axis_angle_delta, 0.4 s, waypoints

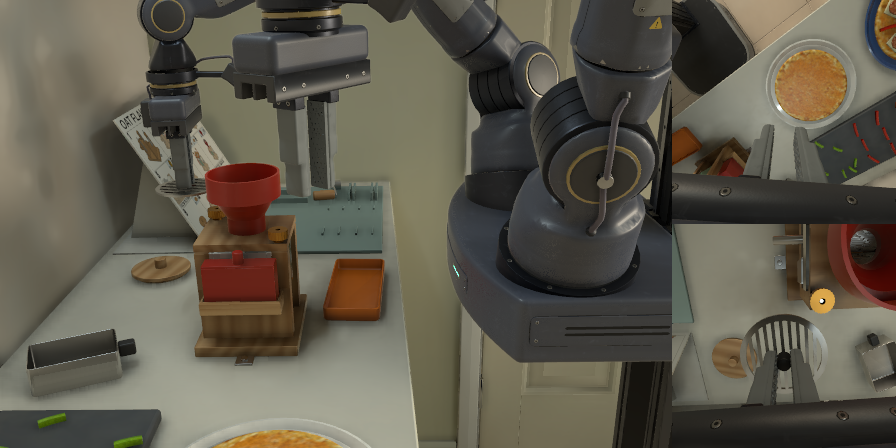R 555 -24 1037, 0 0 -100, -5 100 0, 12. L 340 349 1142, 0 0 -100, 64 77 0, 19. Base. Camera 288 909 1304, 5 -94 -34, -100 -4 -4

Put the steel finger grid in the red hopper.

right position: -5.8 4.9 12.2; rotation: 0.06 0.22 -0.97 1.7; gripper: 0.9
left position: 0.0 0.0 0.0; rotation: 0.82 -0.57 0.03 0.1
base: 0.0 0.0 0.0
